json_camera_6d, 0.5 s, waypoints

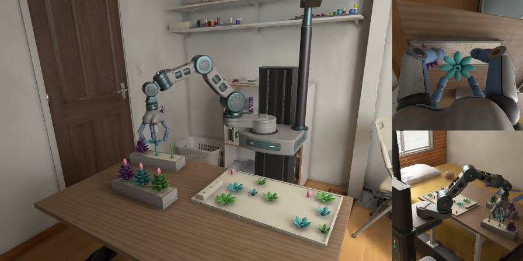R -212 46 1433, 5 95 30, 31 27 -91, 82, tips 0 -51 157, 51 0 157, 0 51 158, -51 0 157. Base. Camera 601, -4 -95 -30
{"arm": {"position": [-0.212, 0.046, 1.433], "rotation": [0.949, -0.139, 0.283, 0.311, 0.267, -0.912], "gripper": 0.082, "thumb": [0.000, -0.051, 0.157], "index": [0.051, 0.000, 0.157], "middle": [0.000, 0.051, 0.158], "ring": [-0.051, 0.000, 0.157]}, "base": [0.000, 0.000, 0.000]}

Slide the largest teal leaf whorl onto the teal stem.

{"arm": {"position": [-0.210, 0.084, 1.446], "rotation": [0.949, -0.138, 0.283, 0.311, 0.267, -0.912], "gripper": 0.068, "thumb": [0.000, -0.048, 0.157], "index": [0.046, 0.000, 0.157], "middle": [0.000, 0.046, 0.157], "ring": [-0.046, 0.000, 0.157]}, "base": [0.000, 0.000, 0.000]}
